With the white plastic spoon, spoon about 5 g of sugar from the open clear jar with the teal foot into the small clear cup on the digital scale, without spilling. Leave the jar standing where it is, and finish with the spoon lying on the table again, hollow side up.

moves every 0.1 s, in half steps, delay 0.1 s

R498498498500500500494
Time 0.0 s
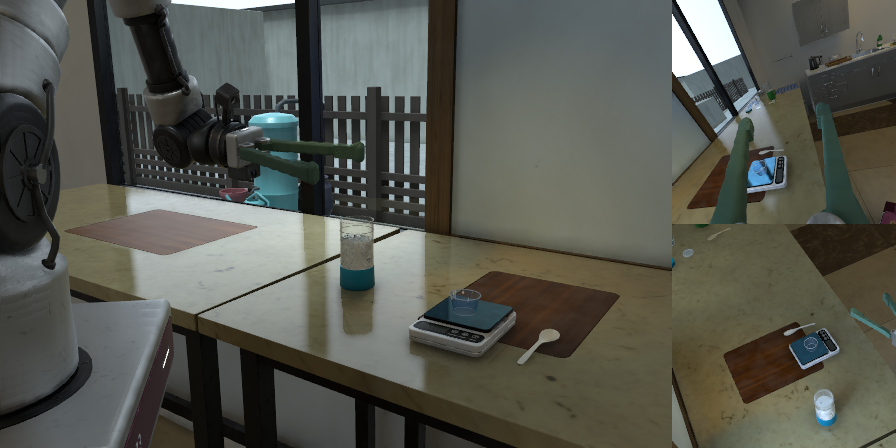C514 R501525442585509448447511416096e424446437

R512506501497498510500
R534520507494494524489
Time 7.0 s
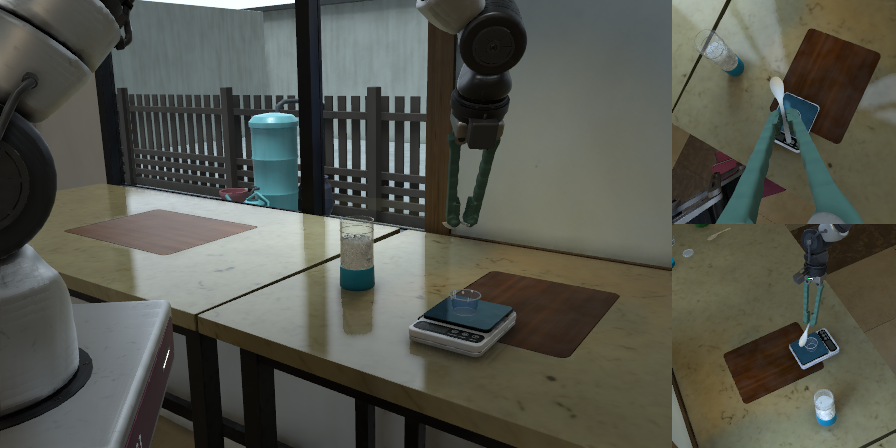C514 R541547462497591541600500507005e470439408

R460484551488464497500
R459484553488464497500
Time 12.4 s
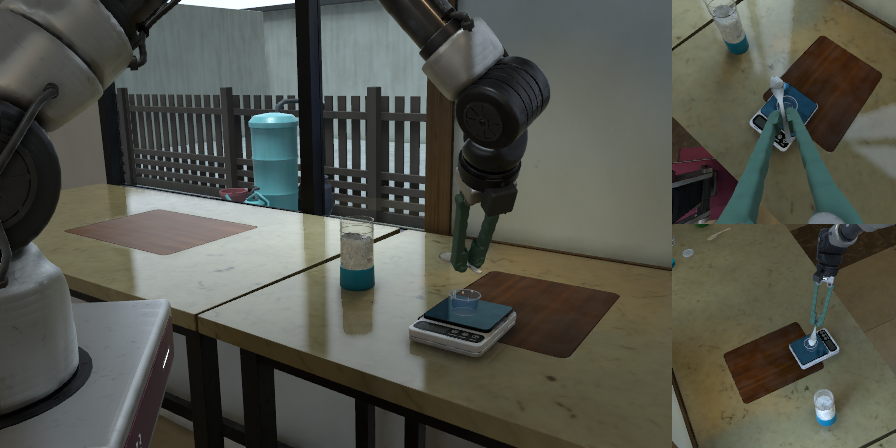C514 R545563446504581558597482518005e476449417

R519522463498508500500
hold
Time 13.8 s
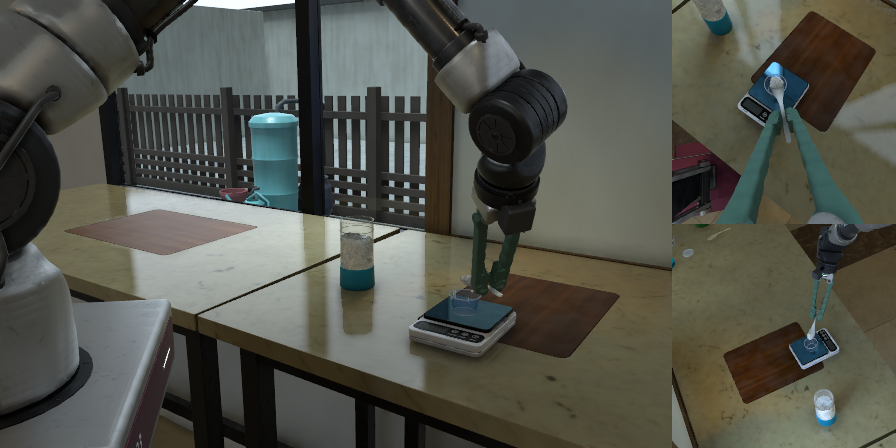C514 R549566441507588548597483517005e474450420

R498488504460500493500
R500488504461500491500e470546568
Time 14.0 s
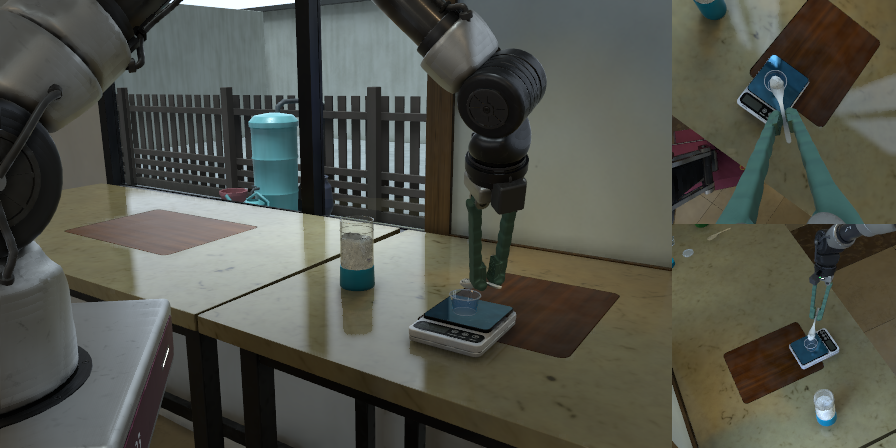C514 R549564441510595531596483520005e468450425

R497486506463500491500e472554570
R495484510462500493500
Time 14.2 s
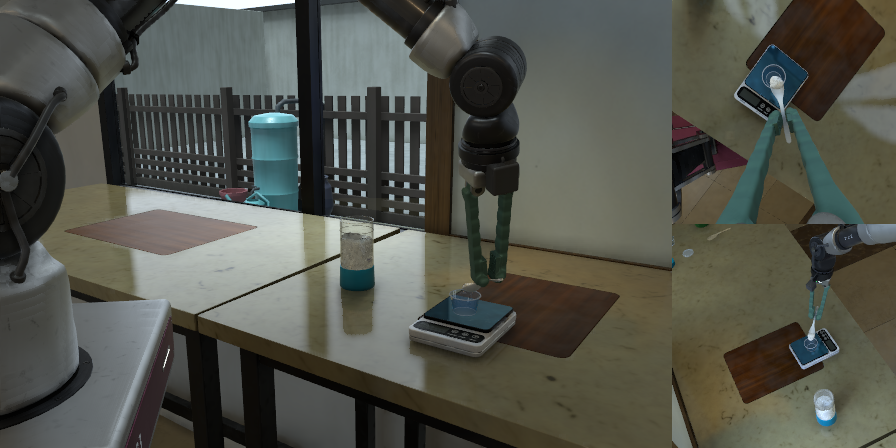C514 R549563442513597521596483522005e462453432

R495484510460500493500
R495486510462500493500
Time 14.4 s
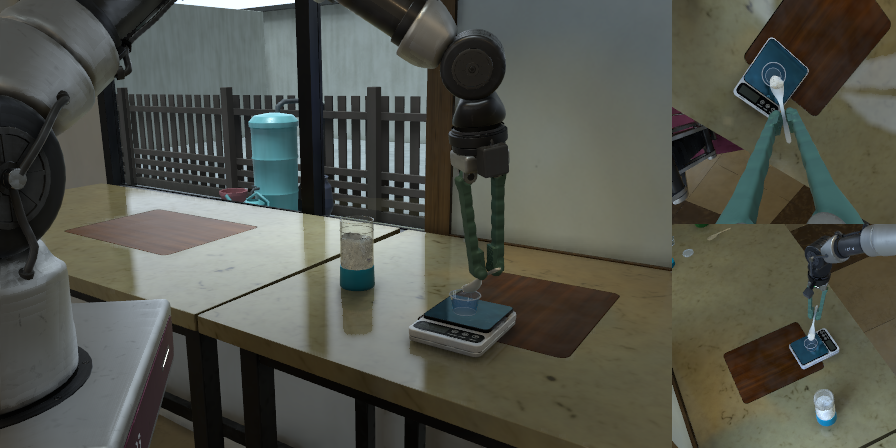C514 R548562443515599506596484525005e456457439

R495486512462500493500
R495484516462500493500
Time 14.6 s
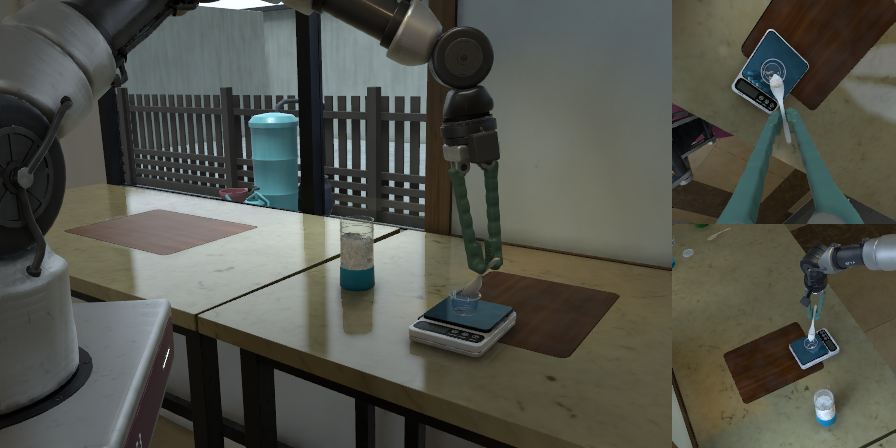C514 R548560445518598489595486527005e451463445

R494484520462500493500
R492484519464500493500
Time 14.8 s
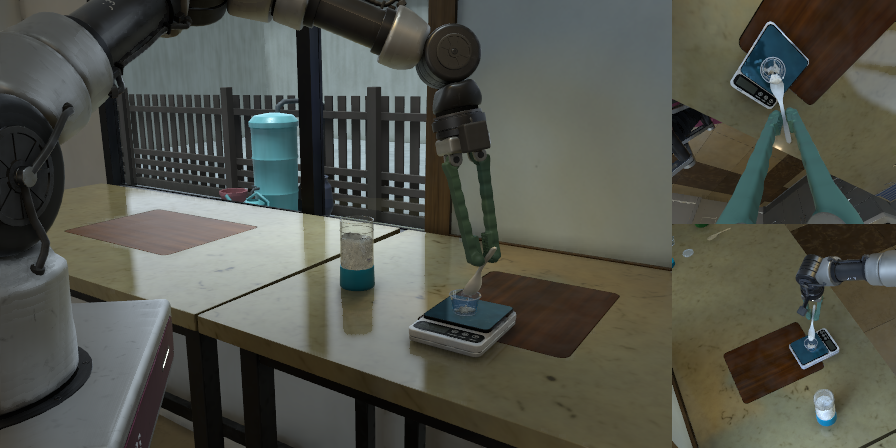C514 R548559447520596479595487529005e448470450

R492480519468500493500
R491464517482500496500
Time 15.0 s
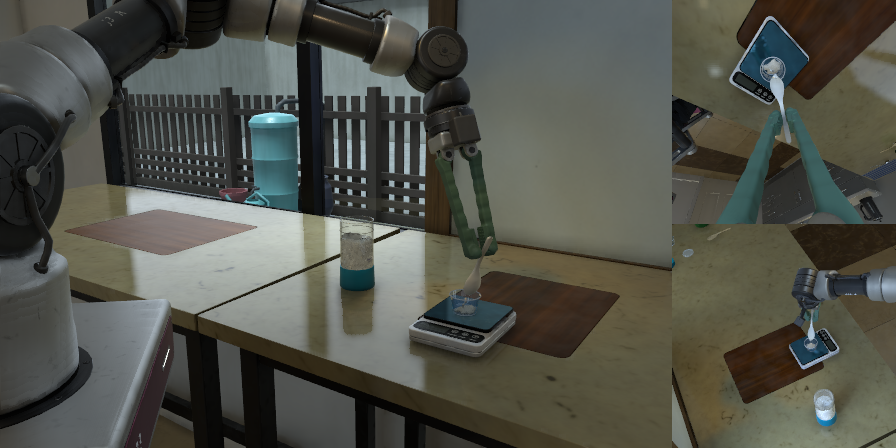C514 R547557449522592467595488530005e445476454

R487448515
R476432524502502500500
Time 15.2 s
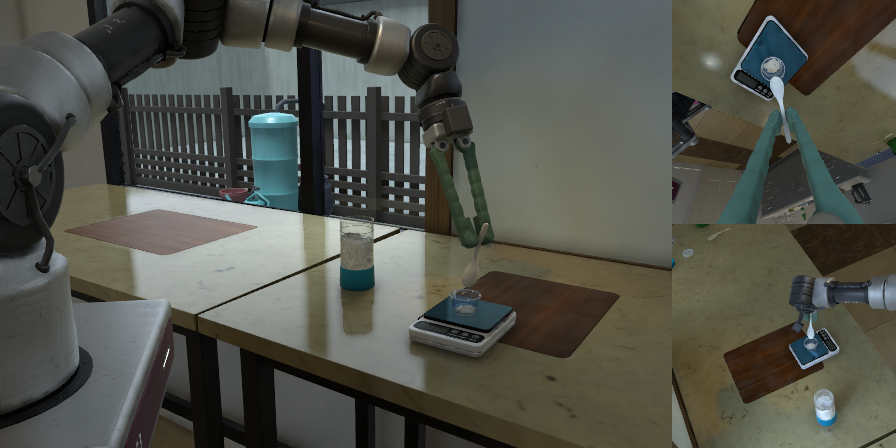C514 R546551451523591464595488531005e444475454

R462428541508504501500
R451442556510506501500
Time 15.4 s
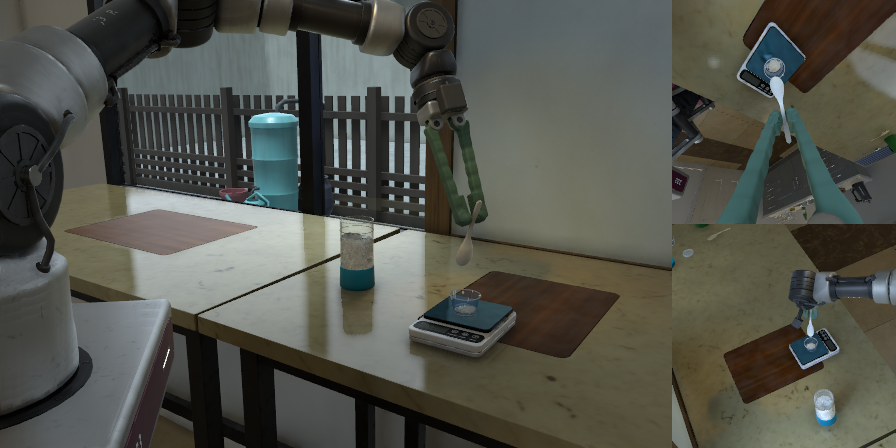C514 R542543455522592467595488529005e441471452

R445460562510506503500e514508501
R440478569510504503500e512516505
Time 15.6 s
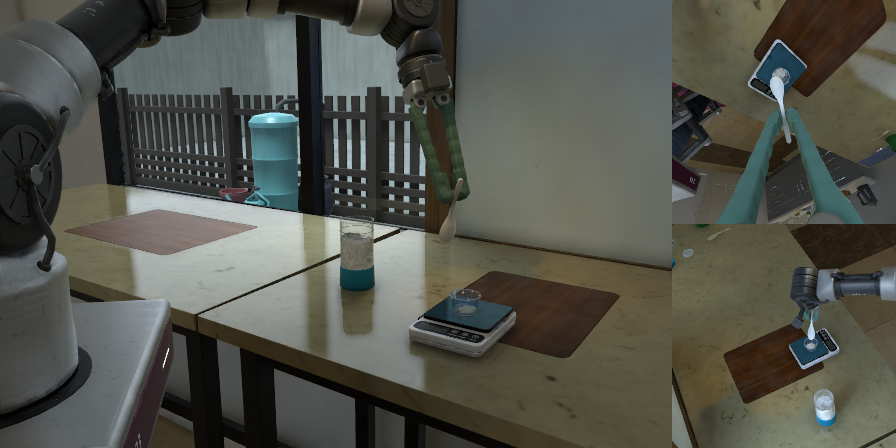C514 R537539462521593470596487526005e438469452

R437494575510504501500
R437500575510504501500
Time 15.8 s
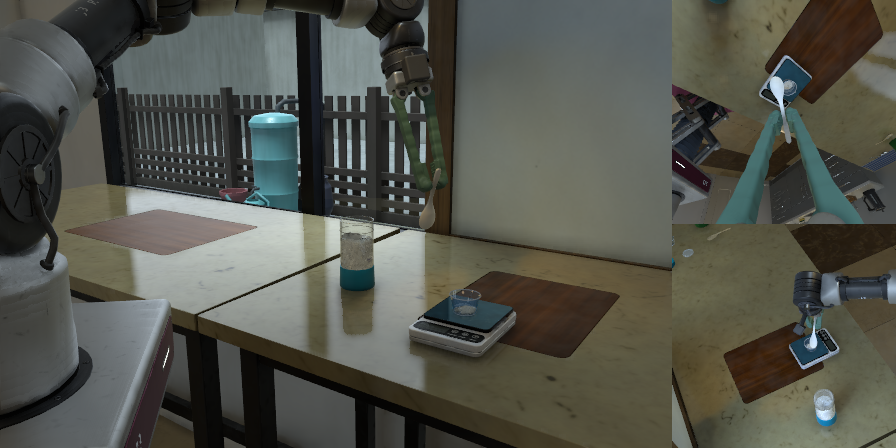C514 R528538473520594474596487524005e434469453

R438500573510504501500
R437500575510504501500
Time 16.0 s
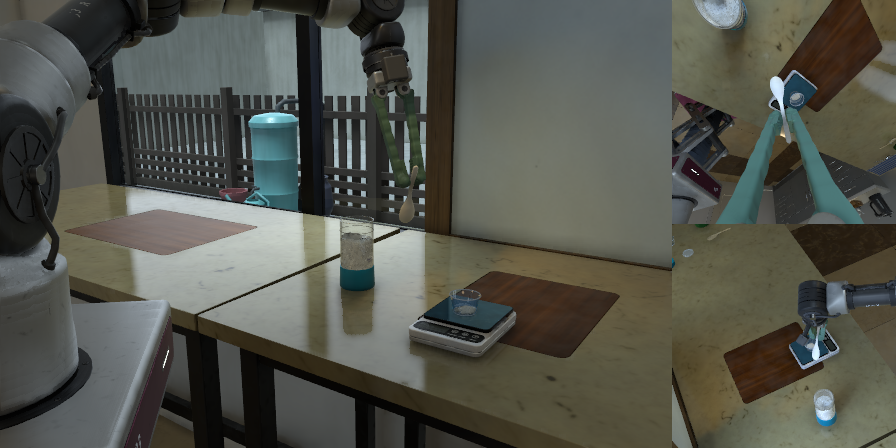C514 R522538481519595477597486522005e430470453

R435502577510502501500
R433502577510502501500
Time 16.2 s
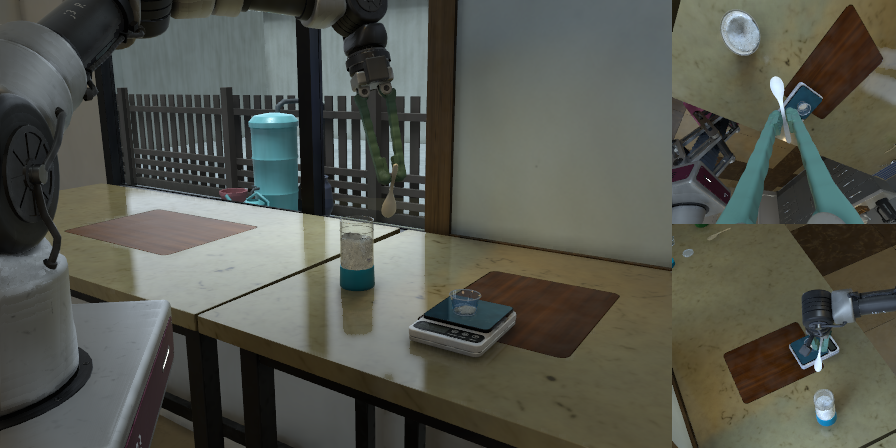C514 R515538490518596480597486521005e428470454

R440502571508502501500
R462502543
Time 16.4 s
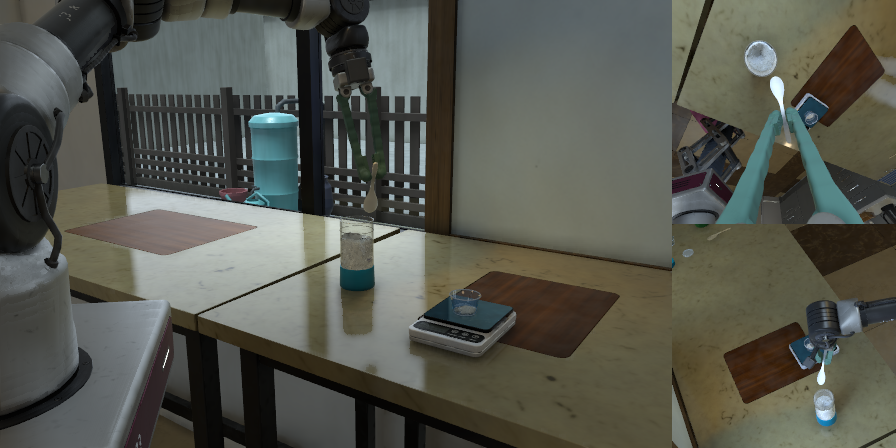C514 R510538496518597482597485520005e425472455

R487502513
hold
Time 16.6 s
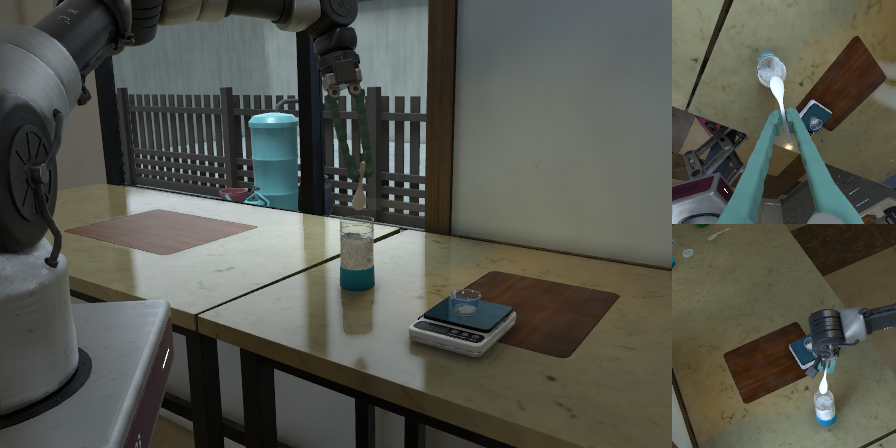C514 R509539498518597482597486520005e425472455

R498498496502500500500
R496498498
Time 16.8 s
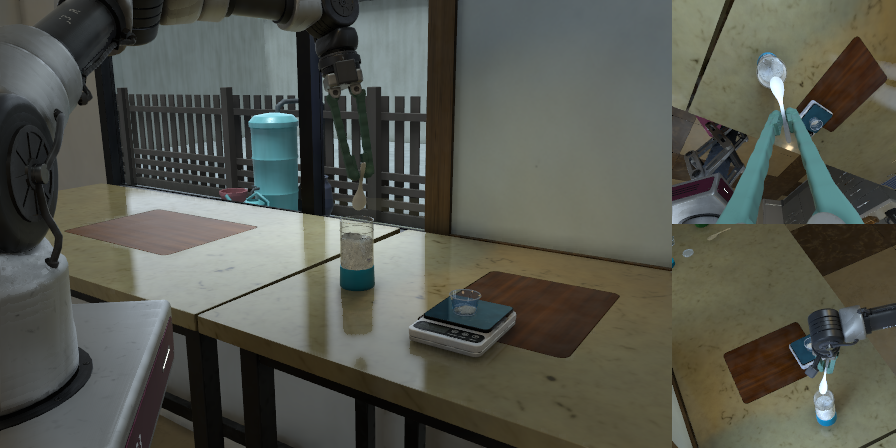C514 R509539497518597483597486520005e425472455

hold
R496502500498502500500
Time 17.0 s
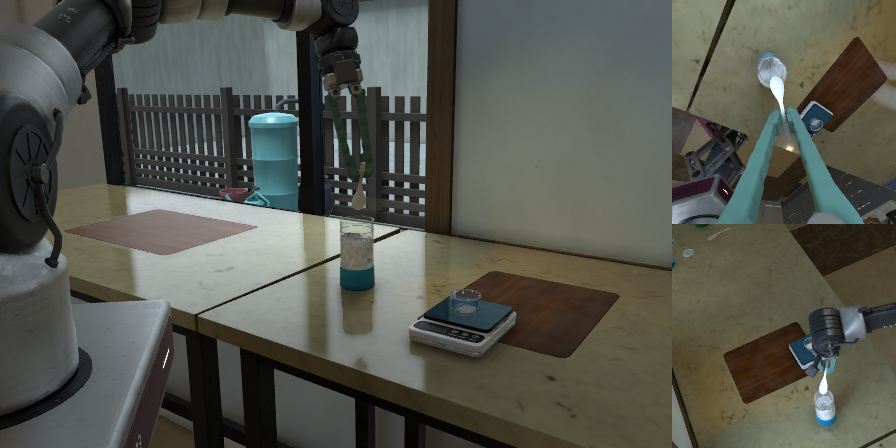C514 R509539497518597483597486520005e425472455

R492516505490510499500
R489532511482516498500
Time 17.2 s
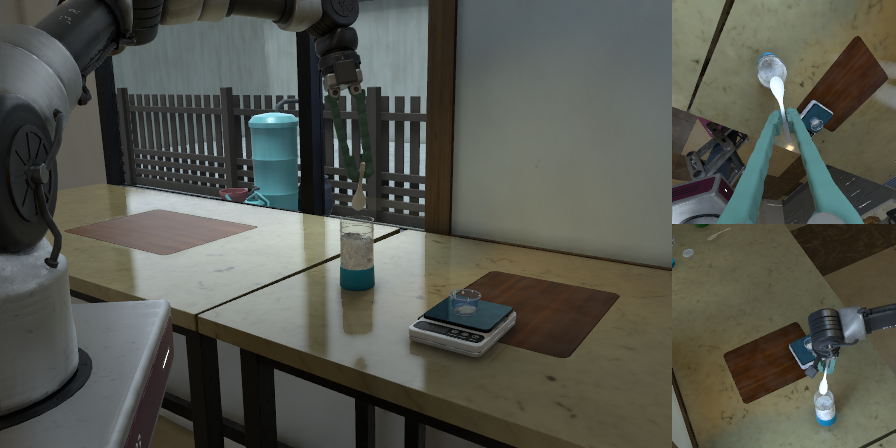C514 R508541498517596477598486515005e427474456

R489542513480516500500
R491544509486512501500
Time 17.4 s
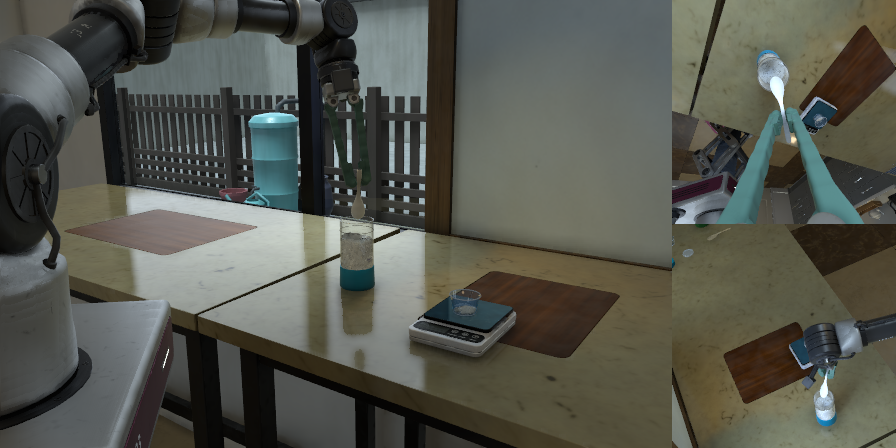C514 R507546500515594469599487511005e431482458

R491544507492508501500
R491544509496502502500
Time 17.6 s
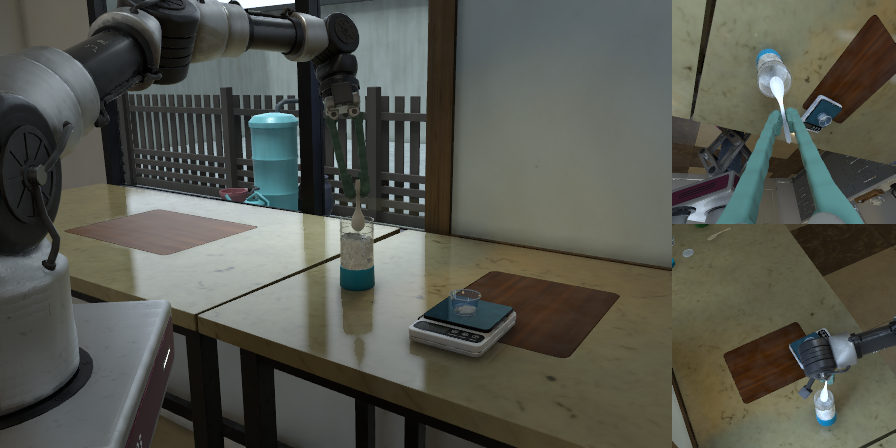C514 R507551501514593466599488509005e435487460

R495538514504500500500
R499528516514500499500
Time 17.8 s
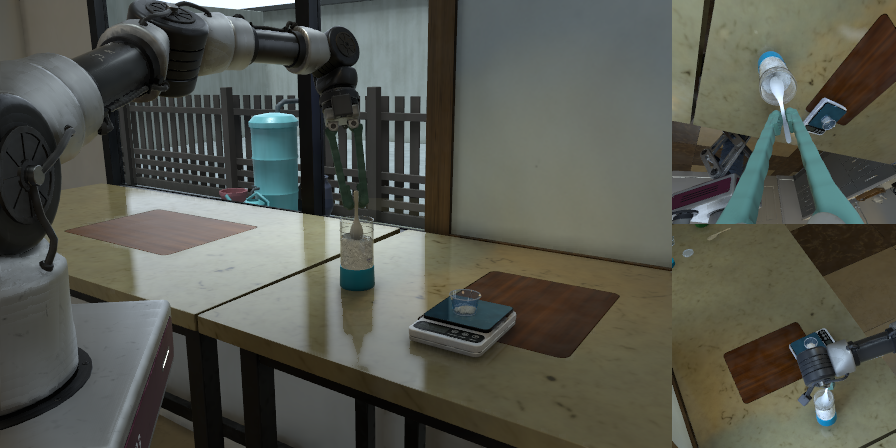C514 R507554503514593467599488509005e436490460

R497510506524500498500
R497498492532500497500
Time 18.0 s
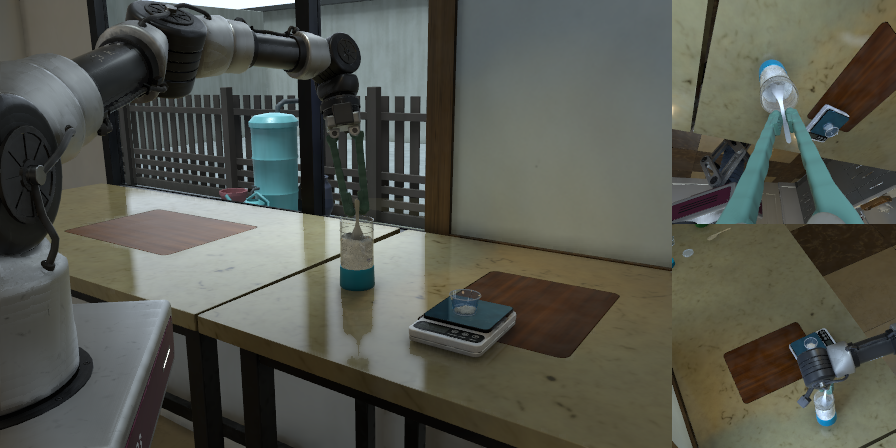C514 R507556504514596475599488508005e432487460

R496490482536500497500e467450487
R496490480536498497500e477450482
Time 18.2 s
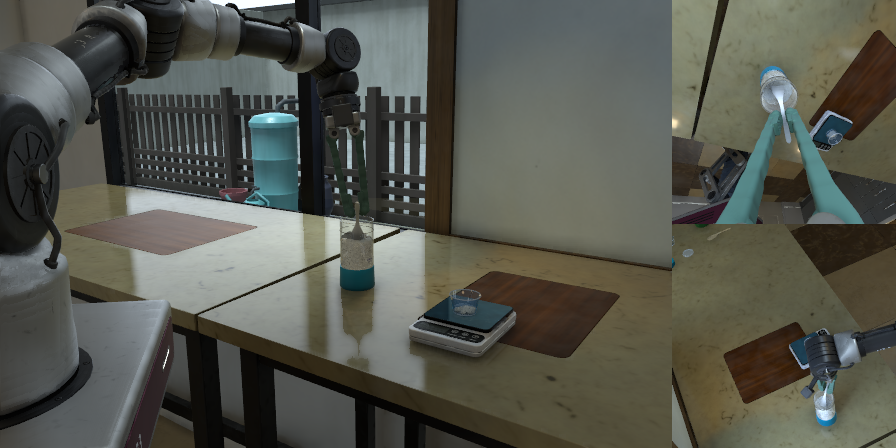C514 R507555502515599493599486505005e424479458

R498494482534500497500e492448477
R496498482536500497500
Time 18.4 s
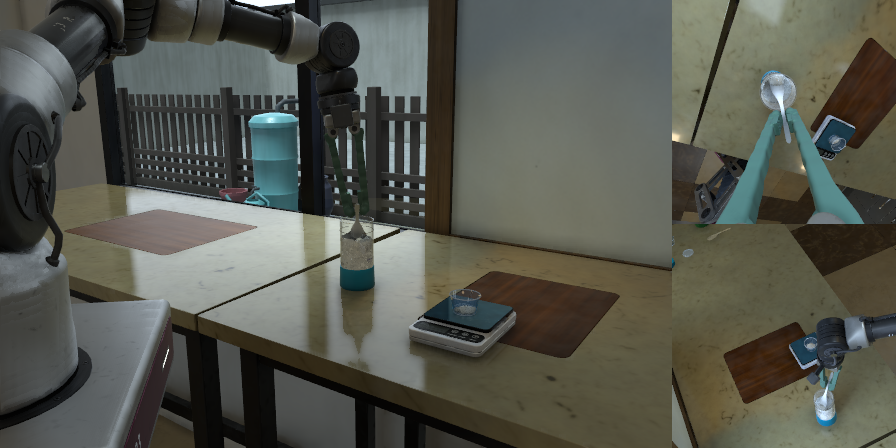C514 R507555500515599506599484503005e419472455

R496498482536500497500
R495500484536500497500
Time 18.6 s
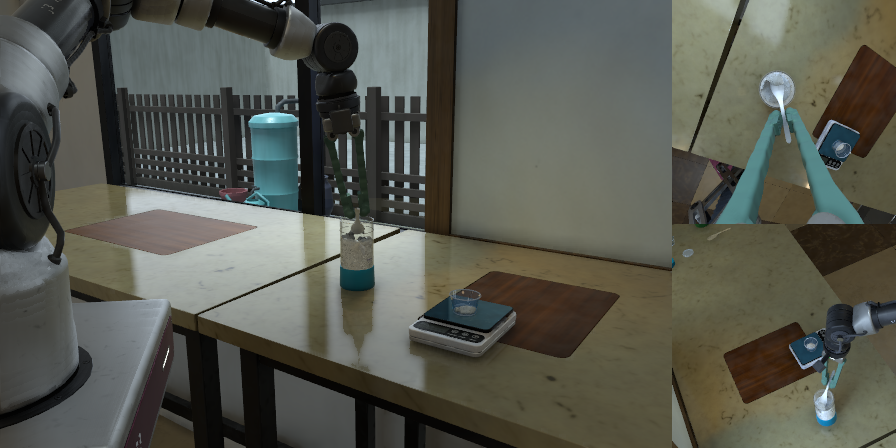C514 R507555498516597517599483502005e417464451

R497498484536500497500
R495496484536500499500
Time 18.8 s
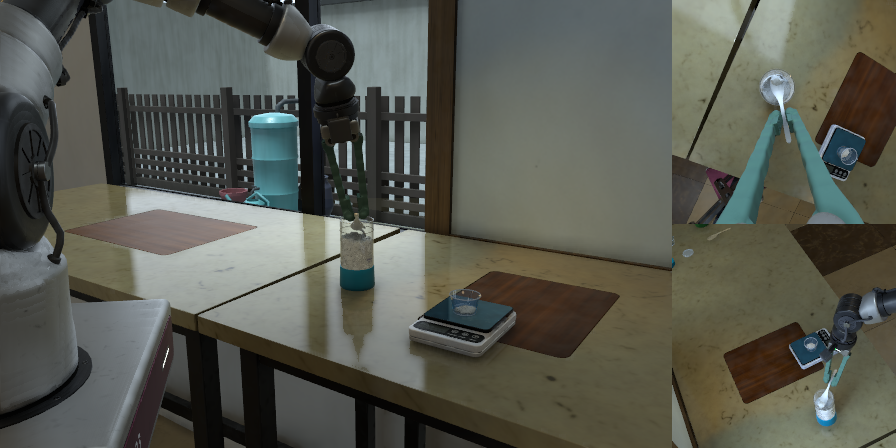C514 R507555496517593534598482499005e418456446

R495492486536500499500e559460469
R495490488536500499500e560472475
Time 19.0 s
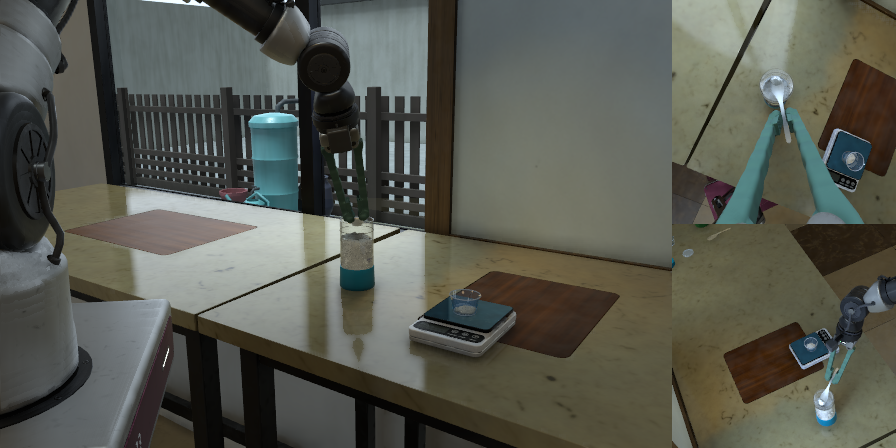C514 R507555495517589543598482497005e421450441

R502486482532500499500e560482481
R510482473524500498500
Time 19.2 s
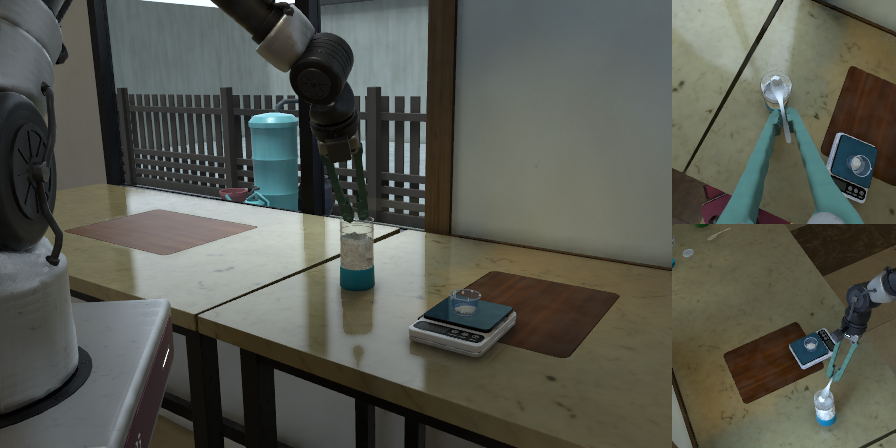C514 R507554493518582554598483494005e424445437

R521484462512502499500
R530488452504504500500
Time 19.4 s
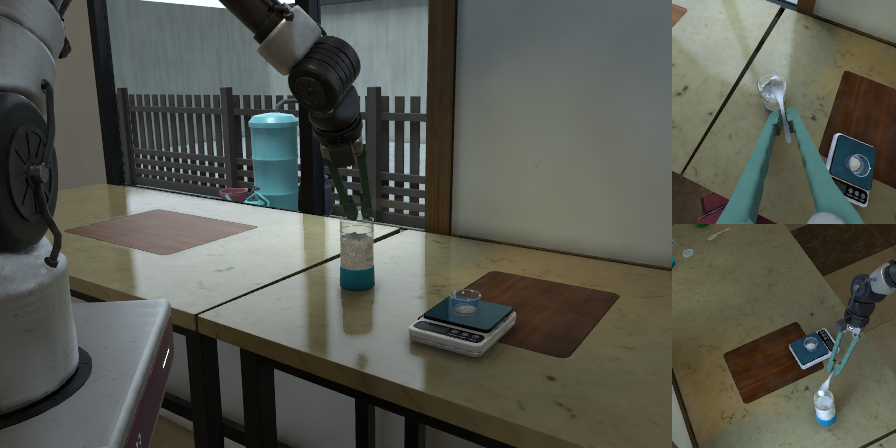C514 R510552488519579558598482492005e427443434

R535492447500504500500
R537494441498504500500
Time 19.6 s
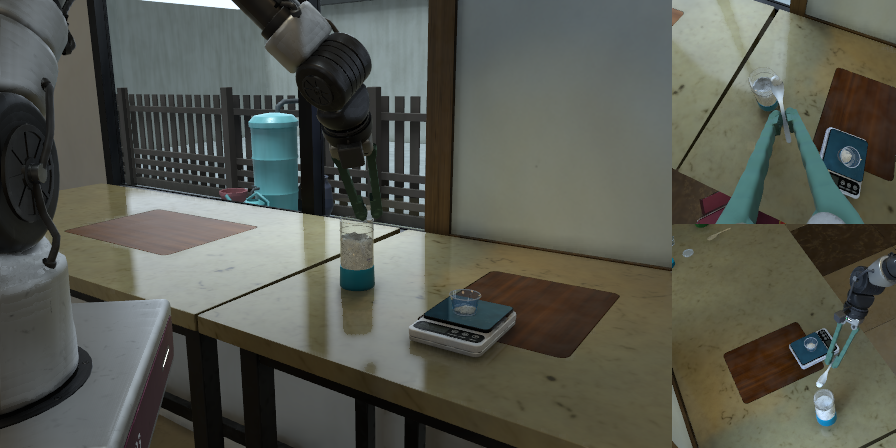C514 R514551483520579558598483491005e430442433

R539498437496506500500e557522511
R544504433496506500500e563526513
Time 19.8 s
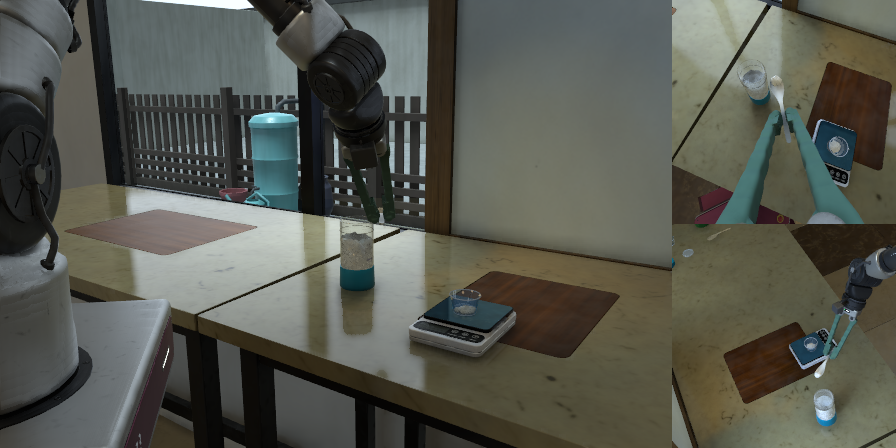C514 R519551476521580556598483489005e434442432

R544510433498504500500e571530512
R544516433498504500500e575534512
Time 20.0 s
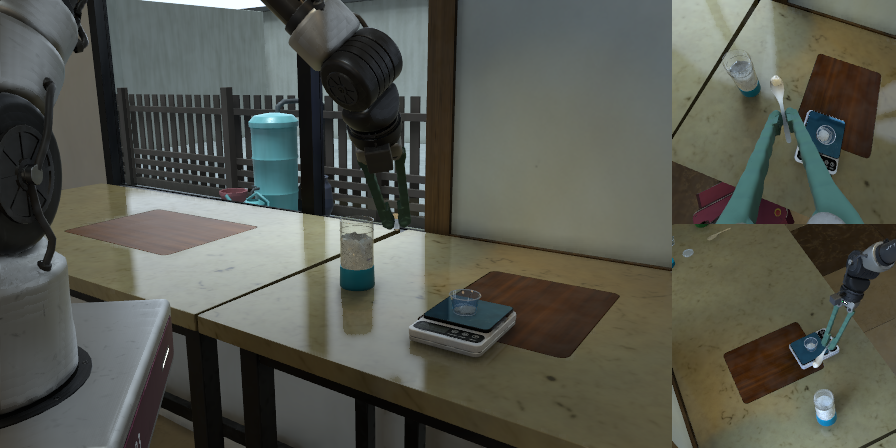C514 R524552468521580555598483487005e438443432

R544524431498506500500e579540515
R542526435498506500500e581544515
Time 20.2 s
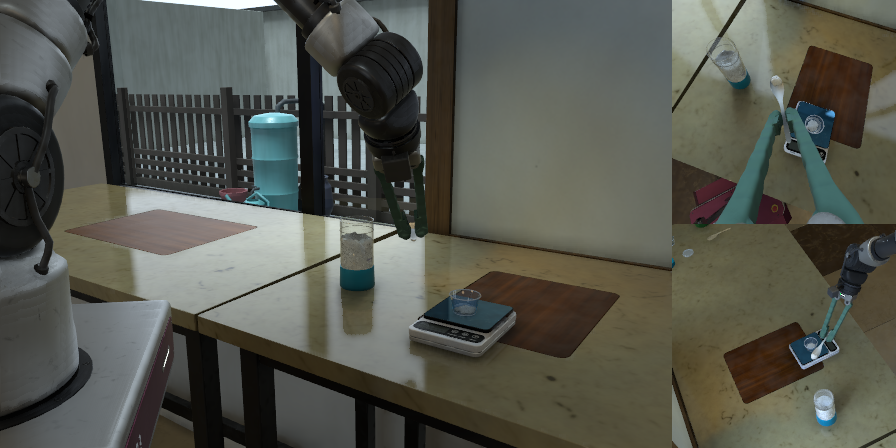C514 R529555461522581554597483485005e444444432

R542530435498506500500e583548515
R540534435498506500500
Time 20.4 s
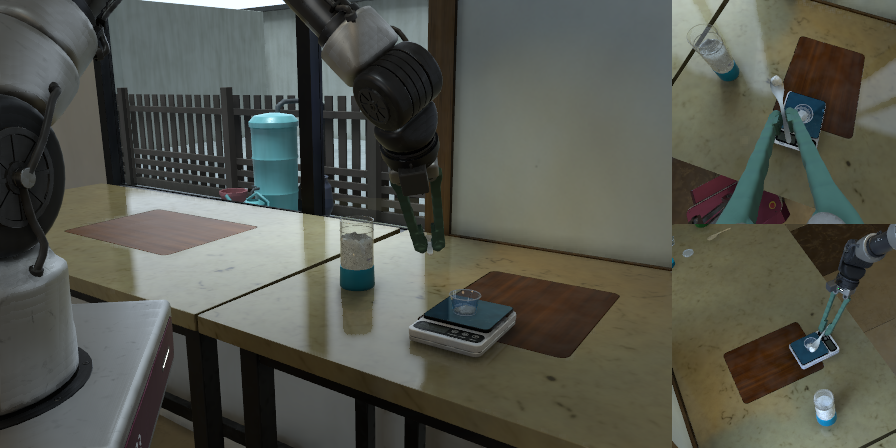C514 R535560452524581553597483483005e450447432

R539538437498504500500
R537538441498504498500
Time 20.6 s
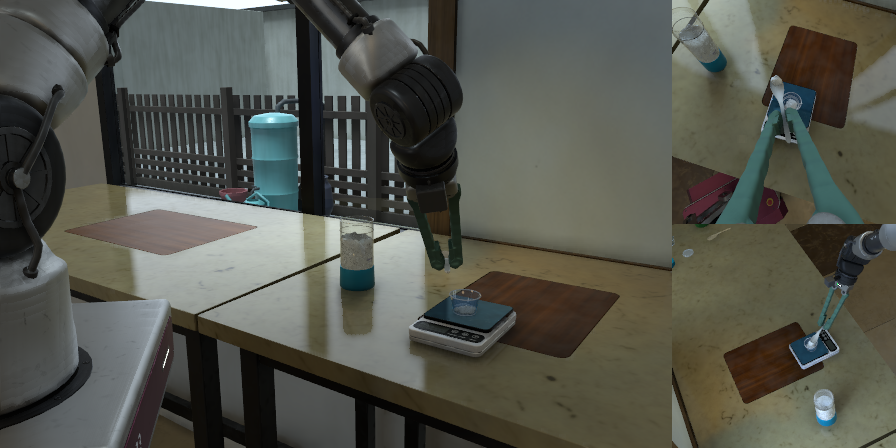C514 R539563447524582553597483482005e457450432

R523526460498504498500
R507508485
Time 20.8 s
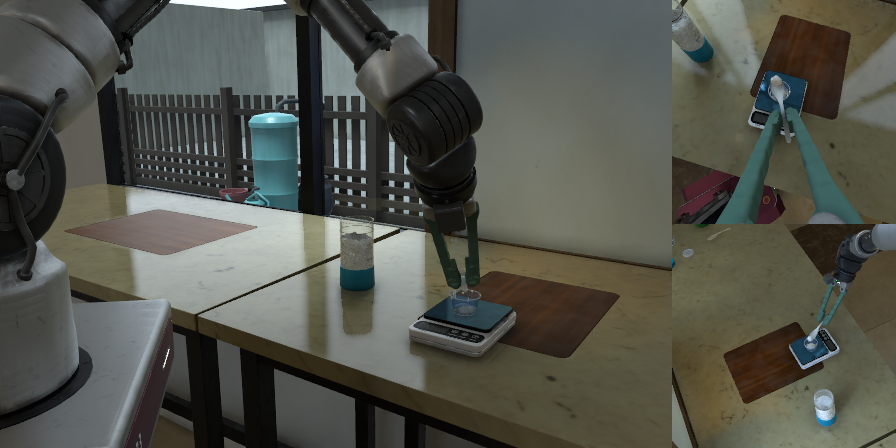C514 R542567441525582552597483481005e462453432

hold
hold
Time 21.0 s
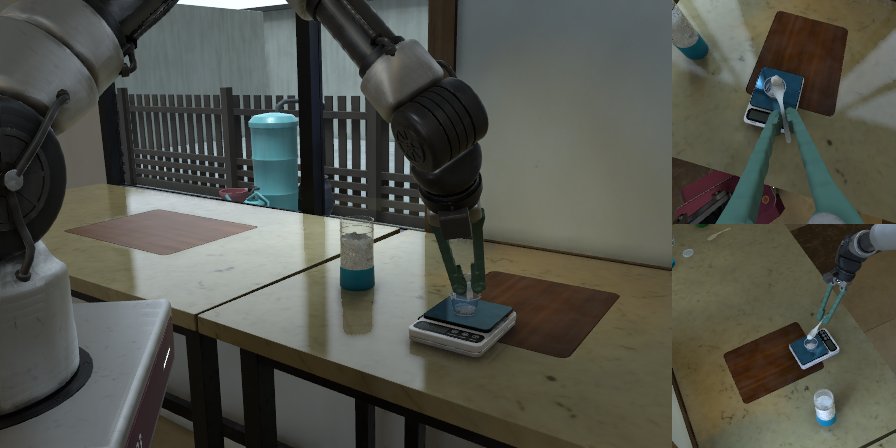C514 R542567441526582552596482480005e462453432

hold
hold
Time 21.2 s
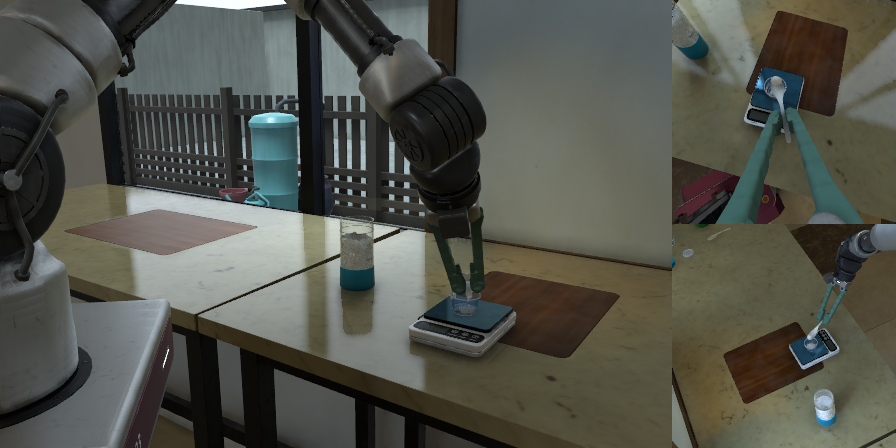C514 R542567441526582551596482480005e462453432

hold
R496496502
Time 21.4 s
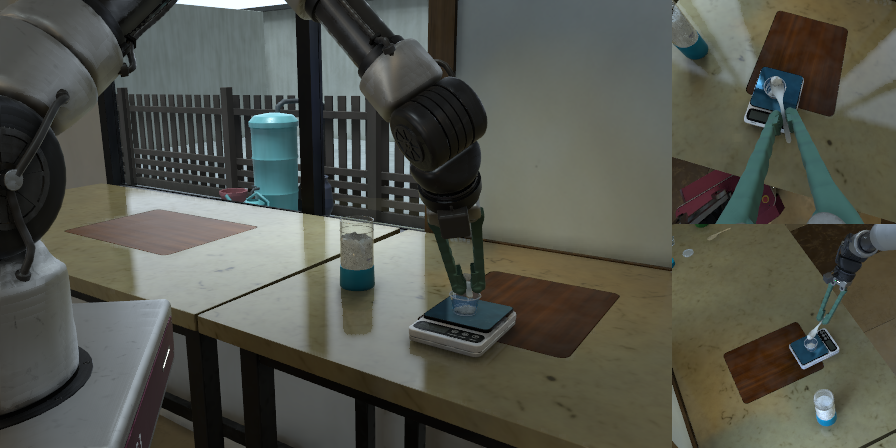C514 R542567441526582551596482480005e462453432

hold
hold
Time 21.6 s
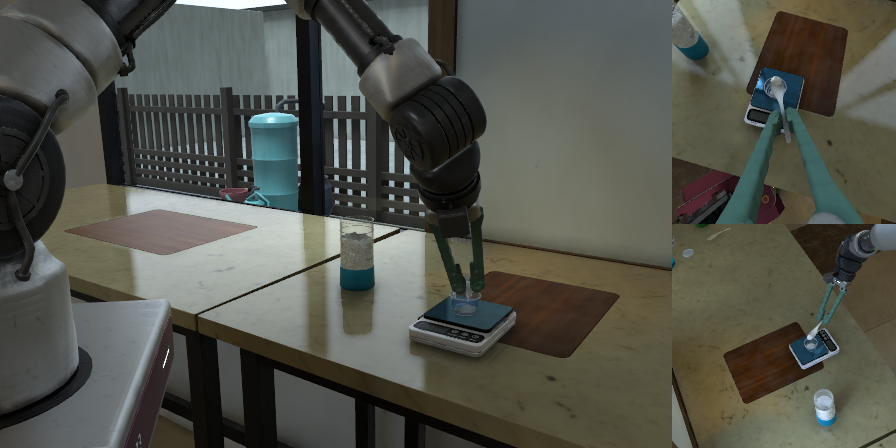C514 R542566442526582551596482480005e462453432

R496494500486500503500e506524519
R496492500469500505500
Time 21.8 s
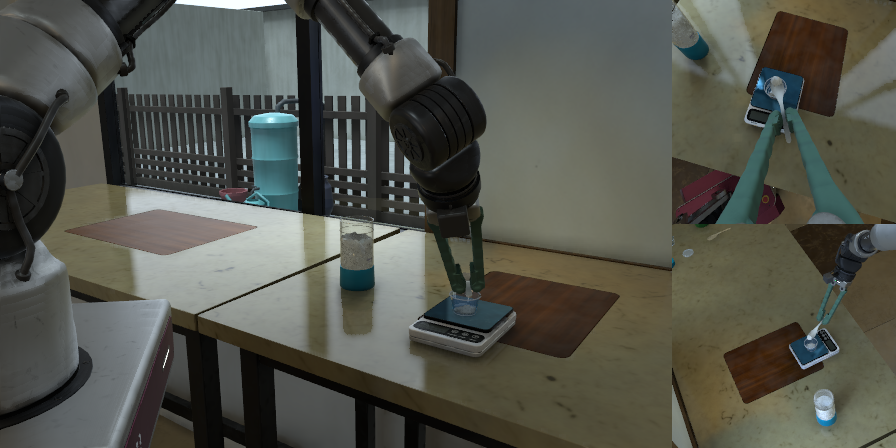C514 R542566441524586545597483482005e460453433

R496490502463500507500
R498488502463500507500
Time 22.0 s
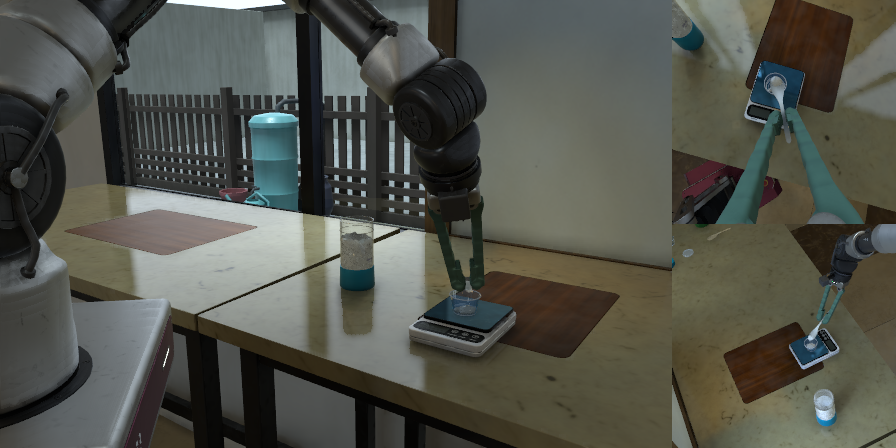C514 R542565442522591536597483484005e455453436

R500486502463500505500
R500486504463500505500
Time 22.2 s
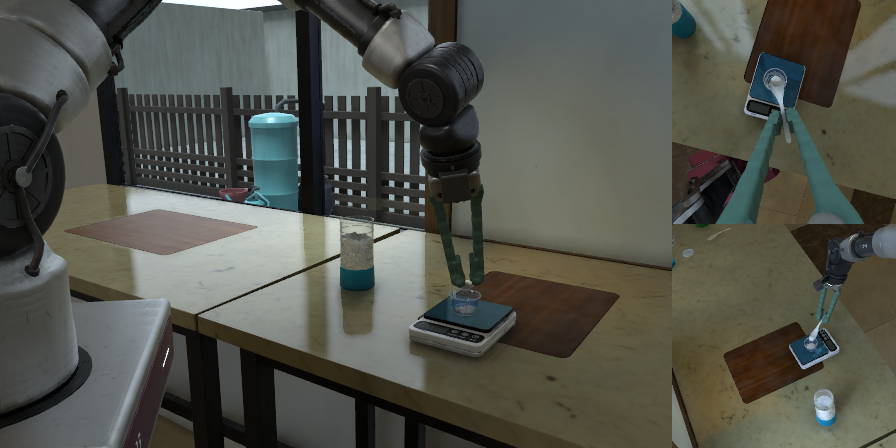C514 R542564442520595523598483486005e451456440

R497486506463500505500
R497486508463500507500e510580547
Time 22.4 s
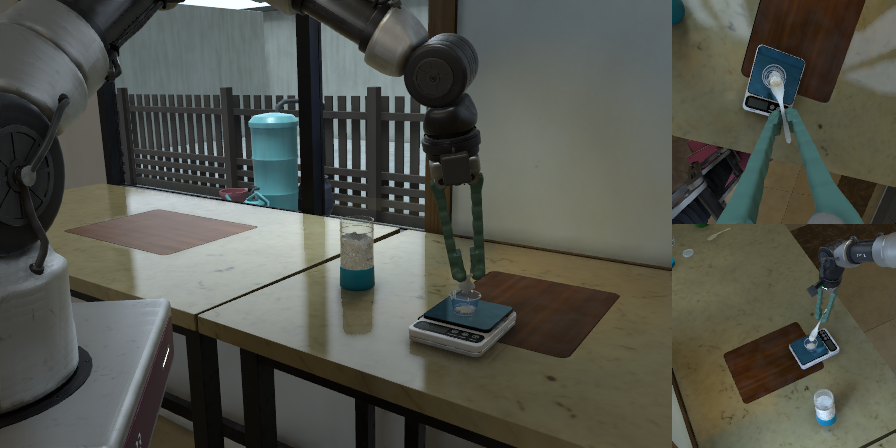C514 R542562443517598506598484489005e448461445

R499486508465500507500e521584542
R499488510465500505500
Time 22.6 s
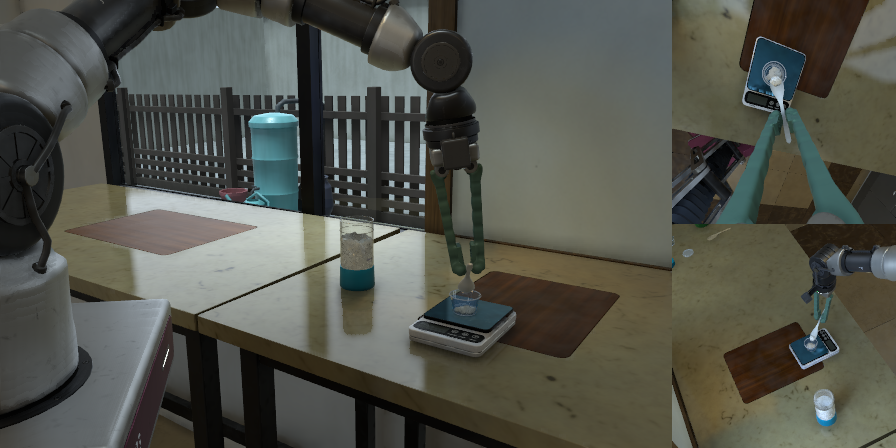C514 R542561444515599496598485491005e446468449

R499486514463500505500
R501484516463500507500
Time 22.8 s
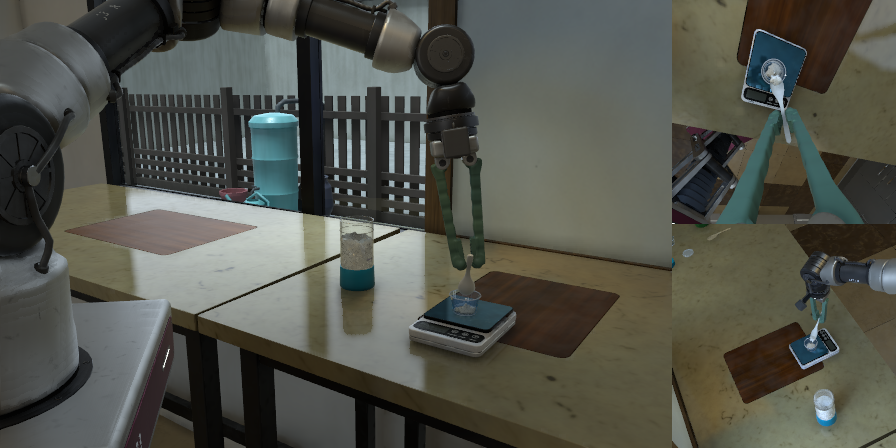C514 R543559446512597479599486494005e445474453

R502486520465500507500
R502488518469500505500
